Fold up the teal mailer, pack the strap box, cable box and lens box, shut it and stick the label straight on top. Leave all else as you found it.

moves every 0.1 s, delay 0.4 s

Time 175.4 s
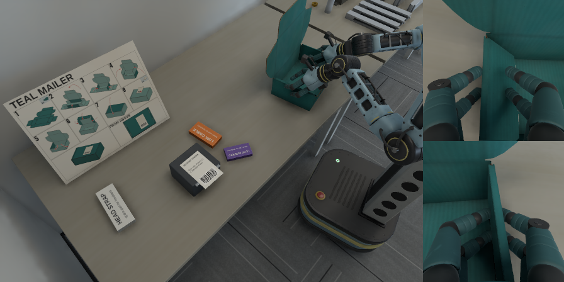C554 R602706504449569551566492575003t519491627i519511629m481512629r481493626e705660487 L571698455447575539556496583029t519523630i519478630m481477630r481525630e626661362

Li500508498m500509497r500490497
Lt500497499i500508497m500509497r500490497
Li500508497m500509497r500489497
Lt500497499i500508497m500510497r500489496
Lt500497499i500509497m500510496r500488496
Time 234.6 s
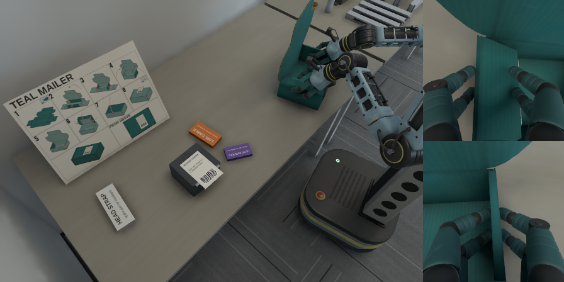C554 R602705506440571537552499585006t519490628i519512629m481513629r481492628e711659486 L577696454454580540547484587045t519529631i519468632m481466632r481535632e621660359

L497507501497499508500t500491497i500518493m500519493r500482495
L497506503499500506500t500502501i500508497m500509497r500496499
L497507505501500505500t500513507i500492505m500493505r500512506
L495508505503500505500t500515507i500490505m500492506r500512506e497499496
L493510504504500505500t500509504i500490505m500492505r500511505
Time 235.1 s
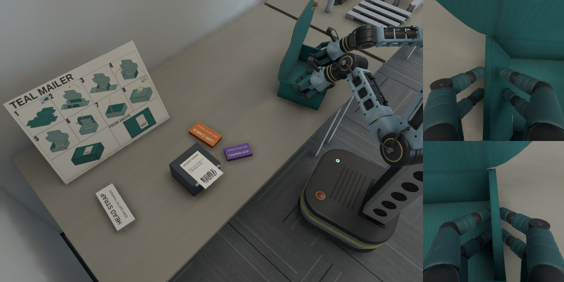C554 R602705506440571537552499585006t519490628i519512629m481513629r481492627e711659486 L576698453447577535547493588006t519508624i519486627m481484627r481513626e622660360

L493509502503500505500t500502501i500494503r500506503
L495509502500500505500i500498500m500499500
L497510504497500505500i500501499m500501499
L498508504496500505500t500497499i500508498m500507498r500492498
Lt500493498i500512497m500512497r500485496
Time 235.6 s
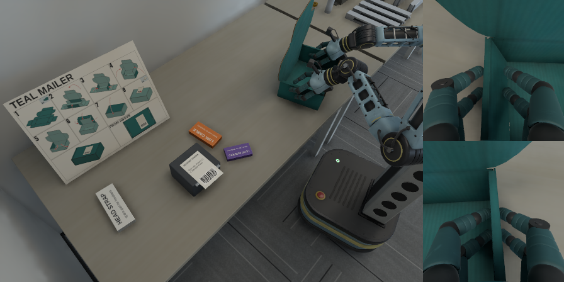C554 R602705506440571537552499585006t519490628i519512629m481513629r481492628e711659486 L574700454441572536547495588030t519523632i519477632m481477632r481525632e621660359

L498502500499500501500t500488496i500520493m500520493r500477492
L498501499t500482492i500528486m500528486r500469485
L499501499i500525487m500526487r500475487
Lt500488494i500527484m500528484r500476486
L501500501t500489494i500527484m500528483r500480488
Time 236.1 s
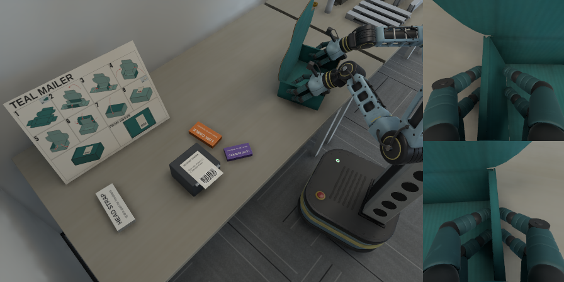C554 R602705506440571537552499585006t519490628i519512629m481513629r481492627e711659486 L573703455436569534547500588019t519517630i519482631m481482631r481521632e622661361

L500500500
L500500500t500488494r500479488
L500500500
L500500500r500478487
hold
